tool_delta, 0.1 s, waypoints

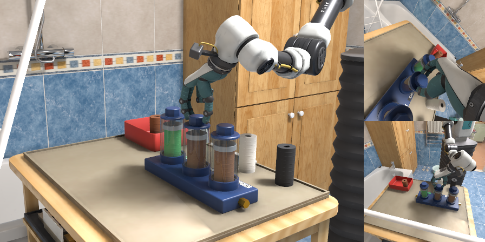R 39 254 1023, 0 100 0, -65 0 76, 39, tips 15 19 124, 24 73 125, 6 74 125, -10 40 66, -21 39 60. Base. Camera 1244, 0 25 97, 100 0 0

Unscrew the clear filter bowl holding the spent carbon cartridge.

R500500502500500499493t500504500i500495500m500495500r500501499l501500499 B500500500
